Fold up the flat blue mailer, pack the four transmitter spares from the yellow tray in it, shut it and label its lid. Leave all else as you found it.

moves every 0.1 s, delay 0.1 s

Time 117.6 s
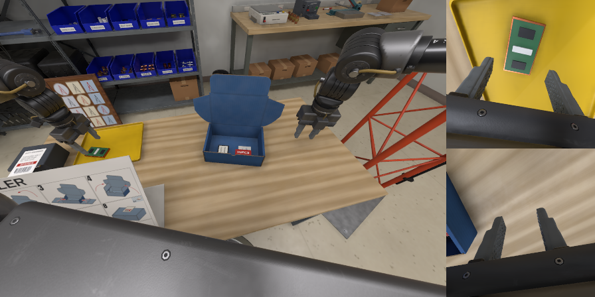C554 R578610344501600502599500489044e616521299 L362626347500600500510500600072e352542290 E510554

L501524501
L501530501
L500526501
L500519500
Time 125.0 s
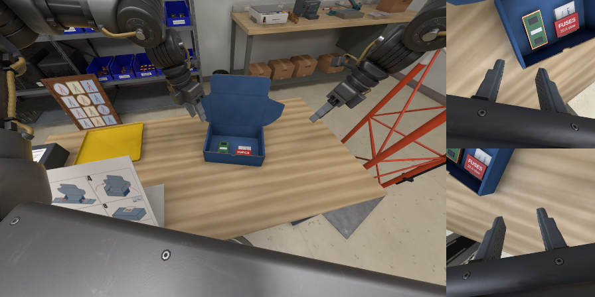C554 R578586344465594504572524565044e629514284 L478590352527596498571479433044e403513328 E510554

R494493512512477510500 L481487522511529483500
R488495521513477509500 L485490526512529485500
R480496530514477509500 L487493532514528486500
R475496537515477509500 L489495537516529486500
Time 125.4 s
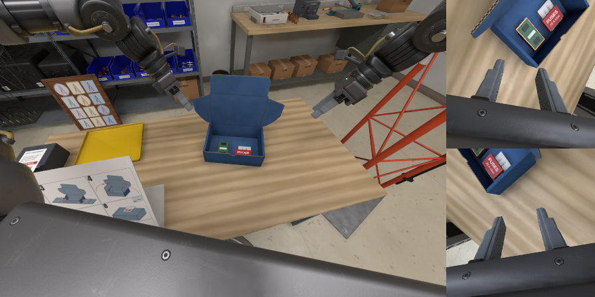C554 R576583349452587505545520587044e631516284 L470584360547588495535477409044e388518323 E510554

R473497541516478509500 L493496540518529487500
R474498541515480508500 L496497539517526489500
R482500528511487505500 L499498527512517493500
L500500512506508497500
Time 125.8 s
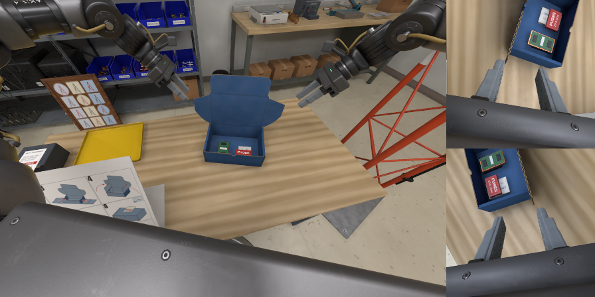C554 R566582363441580506516504599044e622519293 L467583374559580493496495400044e390521324 E510554

R499499501
hold
hold
hold
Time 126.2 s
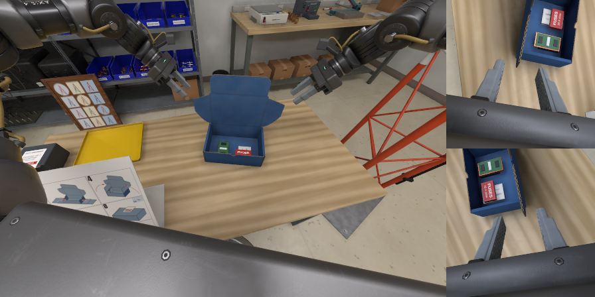C554 R564582366439579507511500599044e620519296 L467583377561579493489500401044e391521325 E510554

hold
R501501501 L500501501
L500500500
hold
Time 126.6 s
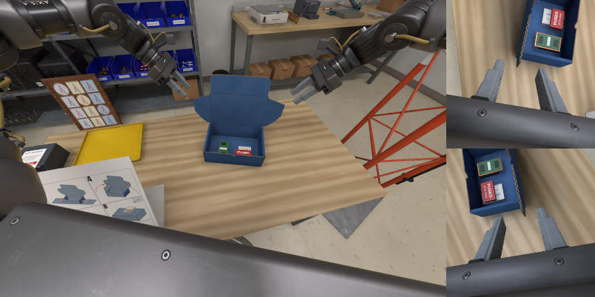C554 R564582366439579507511500599044e620519295 L467583377561579493489500401044e391521325 E510554

hold
R487515499 L512514497
R475530498500500500497 L524529494500500499497
R467542499 L533541493
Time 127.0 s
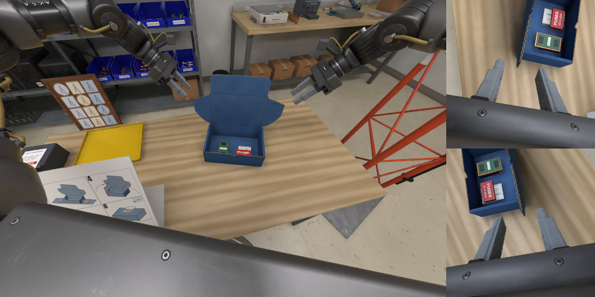C554 R563583367439579507511500599044e620520296 L468584377561579494489500401044e391522325 E510554

R470540503500500501497 L531539496
R479527503 L521526498
R490511501500500500497 L509511498500500500497
L501500499
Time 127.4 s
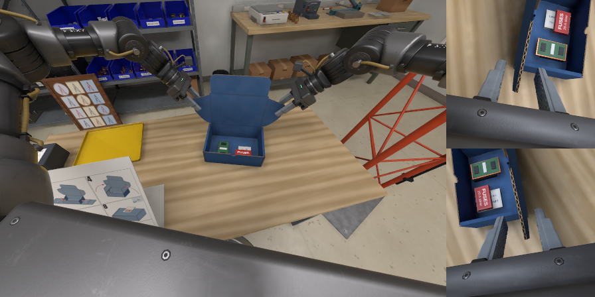C554 R552598367438579506511501599039e617529301 L479598375561579493489500401041e395530330 E510554

R500499498501500500497 L499499498500500500497
hold
R501500500500500500497 L500500501500500500497
hold
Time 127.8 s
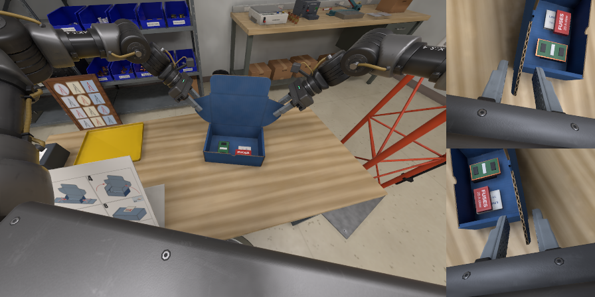C554 R551598367439579507511500599033e617530301 L479598375561579493489500401035e396530331 E510554

R500500499500500500497 L500500500500500500497
L500500499
R500500500500500500497 L500500499500500500497
hold
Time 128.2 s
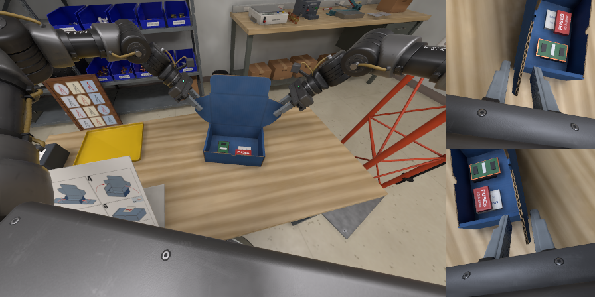C554 R551598367439579507511500599027e617530301 L479598375561579493489500401029e396530331 E510554

R500500500500500500497 L500500500500500500497
hold
R500499499500500500497 L500499500500500500497
hold
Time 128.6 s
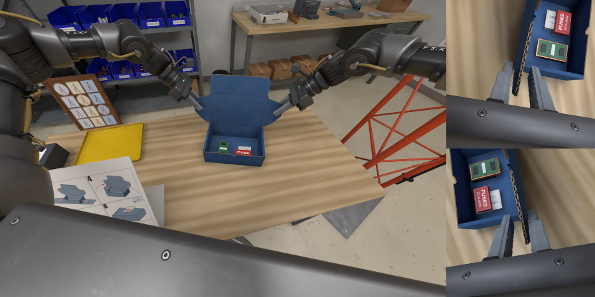C554 R551598367439579507511500599021e617529301 L479598375561579493489500401023e396530331 E510554

R500500500500500500497 L500500500500500500497
hold
R500500500500500500497 L500500500500500500497
hold
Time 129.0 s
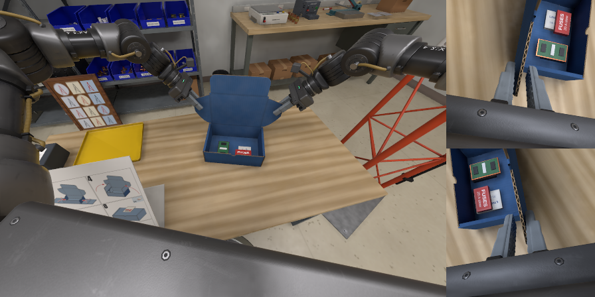C554 R551598367439579507511500599015e617529301 L479598375561579493489500401017e396530331 E510554

R500500500500500500497 L500500500500500500497
R500500500
R500500500500500500497 L500500499500500500497
hold
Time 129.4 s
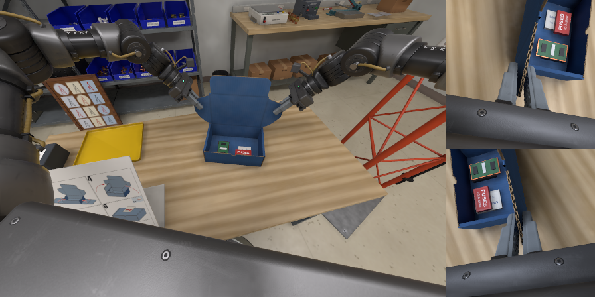C554 R551598367439579507511500599007e617529301 L479598375561579493489500401011e396530331 E510554

L500499500500500500497
hold
R500500499500502500500 L500499499500497500500e498497498
R499500495500514500500 L500499495500486500500e485500492
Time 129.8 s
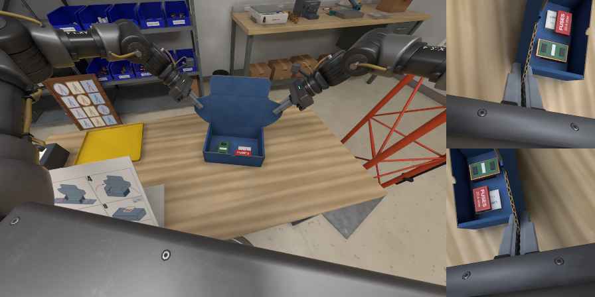C554 R552598367439579507511500599003e617529301 L479598375561579493489500401002e396530331 E510554

R498500491500526500500 L500500491500474500500e475504487
R496500488500535500500 L502500488500466500508e474506486
R495500489500537500500 L503500488500463500500e483503490
R493500491500537501500 L504500489500463500500e493497495
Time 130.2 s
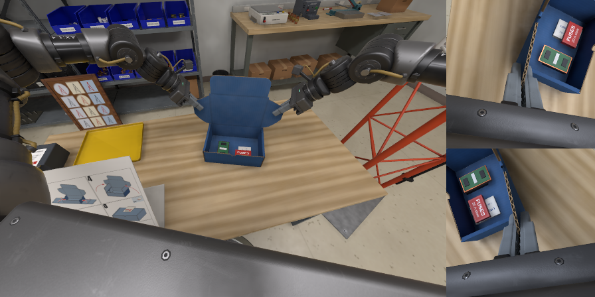C554 R551598364443579524538500592003e625531296 L479598373561579511517500401002e388531327 E510554

R492500492500537501500 L505500490499463500500
R491500492499537500500e485487509 L507499491499464500500
R490500493499537500500e474481516 L508499492499463500500
R490500495499536500500e461477522 L509500492500463500500
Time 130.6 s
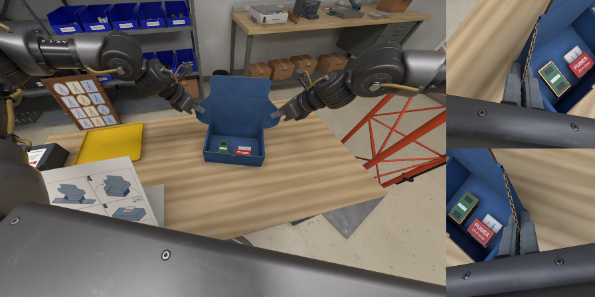C554 R548598361461579548578500563003e626530294 L481598369549579538561500421003e389529327 E510554

R489500496500536500500e449475526 L510500493500463500500
R488500497500536500500e437473528 L511499495500463500500
R488500498499537500500e426472526 L511499496500463500500e587466510
R487500500499537500500e416466520 L512499497500463500500e592463499
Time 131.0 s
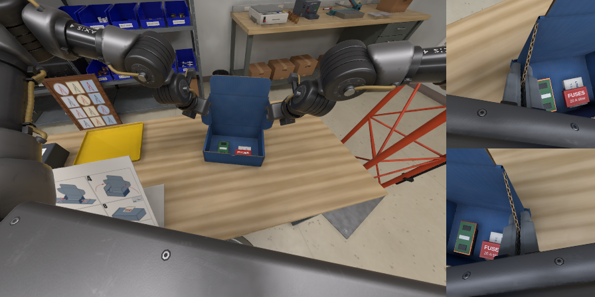C554 R544598359487578561598500520003e609521303 L484598366526579556591500459003e411518333 E510554

R488500500500535500500e414465510 L511499498500465500500e588467491
R492500501500524499500e439475503 L508499499500476500500e560478490
R497500500500508499516e476488499 L503499500500491500516e523490494
R504499499500489500500 L497498500500511500500
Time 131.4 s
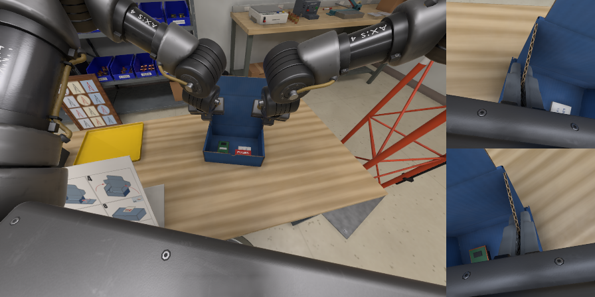C554 R540598359514579560597501476003e580509309 L488598365499579561600500501003e442507331 E510554

R508497497500474500523 L491496499500526500521
R512494495500467500500 L487494497500534500500
R513490493500464500505 L485491496500536500505
R516484491500464500500 L482485495500536500500
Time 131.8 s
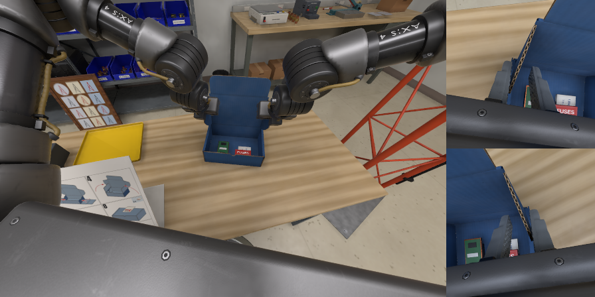C554 R543597358499579562600500501026e594510305 L486597365515579559597500477025e426508331 E510554

R519478489500465500503e572509460 L479478493500534500504
R522468483500472500500e559499456 L475468488500528500500
R522463479500480501500e546492456 L474463484500521499500
R515472483500489501500 L482472486500511499500
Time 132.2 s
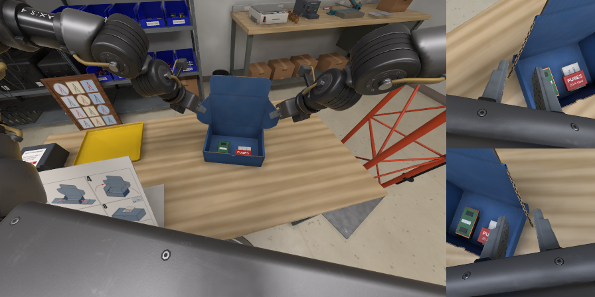C554 R550589354473579556590500544034e621513291 L478589362538579548578500438034e394514323 E510554

R507487492 L492487493
hold
R501502503499500500500
hold
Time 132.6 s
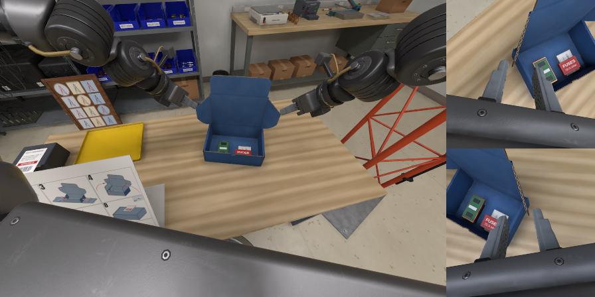C553 R554582350467578553585500552034e628511284 L473582359543578544572500430034e384513317 E510554

hold
hold
hold
R500499499 L500500500
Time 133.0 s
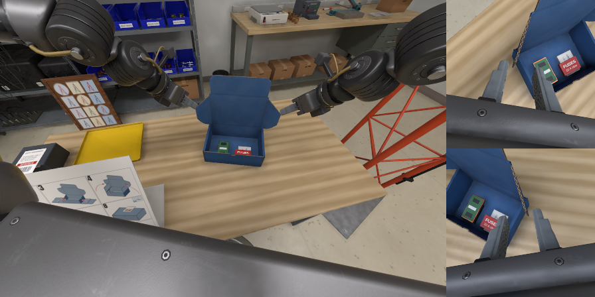C554 R554582350467579553585500552034e628511284 L473582359543579544572500430034e385513317 E510554

L500499499
hold
hold
hold
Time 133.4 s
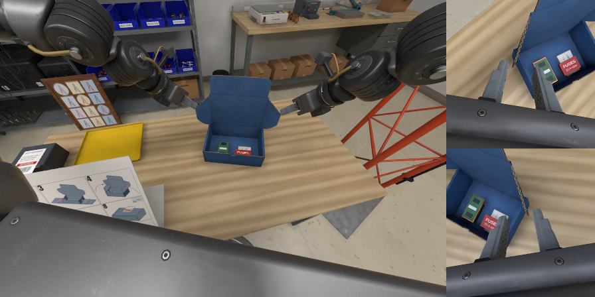C554 R554582349467579552585500552034e628511283 L473582359543579544572500430034e385513317 E510554

hold
R498491503492509506500 L500498508490492496510
R496482506485518511503 L500495516481483493521e508495504
R495476508480524514500 L501493522475477491500e514494507
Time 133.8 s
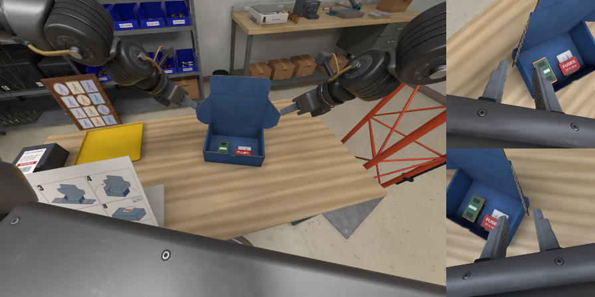C554 R553581349467579551587504550034e628511283 L473582359543580543574497432036e385513317 E510554

R494477509479525514500 L501494523474476492514e516495509
R494478509479526513500 L502495522474475493500e519497511
R493480509480527512500 L501494522475475494510e522497512
R493482508480527511500 L501494522475474496500
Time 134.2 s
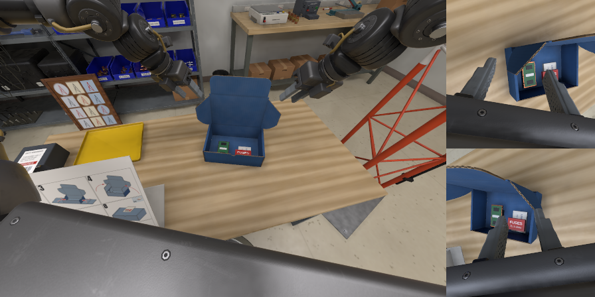C554 R551573353467586539594530515037e622505285 L474579368541587527588469464065e391511320 E510554

R492483508480528511503 L501493522475473497511
R492485509481529511500 L502494522475473499500
R492488509481529510504 L502494522476473501510
R492491509482529509500 L502494522476473502500
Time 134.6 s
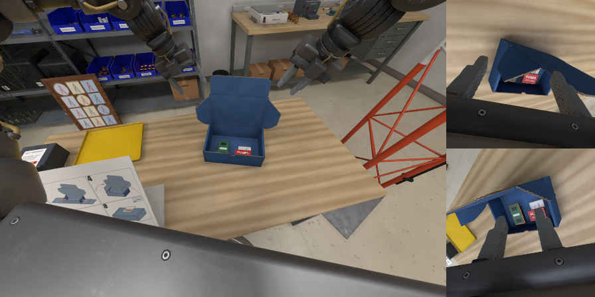C554 R548566356466590529586542471040e615503290 L474577376538592511592461509086e401510326 E510554

R491492509482529509500 L501494521478475503500
R490493509482530508500 L501496514485483502500
R490493509482529507500
R489494509482530506503
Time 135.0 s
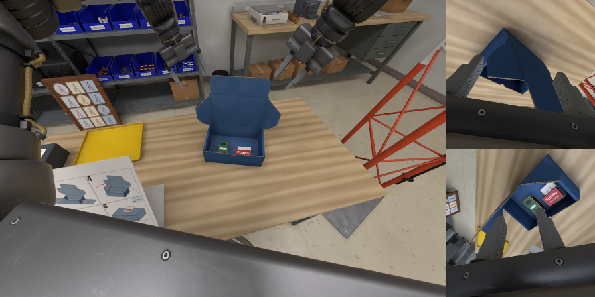C554 R545563359465591520562539431041e607503295 L475575384535594496584471546096e418510331 E510554

R488494508482530506500
R487495508483530505500e474496509
R488496509483531505500e473493507
R488497510483531504500e471493507
